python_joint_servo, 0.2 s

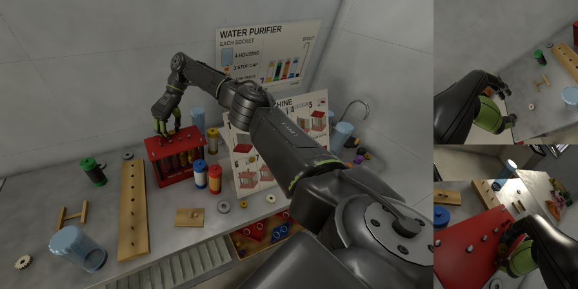R joints 85 24 -75 31 114 -97 -94, 591 -221 987, -1 1 -100, -24 97 1, 24, tips 16 25 124, 24 64 125, 6 64 125, -10 41 66, -21 39 60. L joints 134 68 -102 120 93 -79 44, 422 256 1180, 1 0 -100, -99 17 -1, 35, tips 15 -22 124, 24 -72 126, 6 -72 125, -10 -40 66, -21 -39 60. Torso joints 431. Base. Head -37 43. Camera 89 -48 1405, 58 -43 -69, -60 -80 0
right.servo_j([1.488, 0.426, -1.302, 0.547, 1.983, -1.700, -1.641])
right.gripper.move(0.024)
right.move_thumb(0.016, 0.025, 0.124)
right.move_index(0.024, 0.064, 0.125)
right.move_middle(0.006, 0.064, 0.125)
right.move_ring(-0.010, 0.041, 0.066)
right.move_little(-0.021, 0.039, 0.060)
left.servo_j([2.345, 1.179, -1.788, 2.091, 1.627, -1.378, 0.763])
left.gripper.move(0.035)
left.move_thumb(0.015, -0.022, 0.124)
left.move_index(0.024, -0.072, 0.126)
left.move_middle(0.006, -0.072, 0.125)
left.move_ring(-0.010, -0.040, 0.066)
left.move_little(-0.021, -0.039, 0.060)
torso.move(0.431)
base.move(0.000, 0.000, 0.000)
head.move(-0.638, 0.756)

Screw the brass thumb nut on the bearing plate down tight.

right.servo_j([1.463, 0.527, -1.304, 0.738, 1.990, -1.565, -1.440])
right.gripper.move(0.023)
right.move_thumb(0.015, 0.024, 0.124)
right.move_index(0.024, 0.063, 0.125)
right.move_middle(0.006, 0.061, 0.125)
right.move_little(-0.021, 0.039, 0.059)
left.servo_j([2.346, 1.178, -1.788, 2.092, 1.627, -1.379, 0.764])
left.move_thumb(0.015, -0.021, 0.124)
left.move_ring(-0.010, -0.040, 0.065)
head.move(-0.635, 0.756)
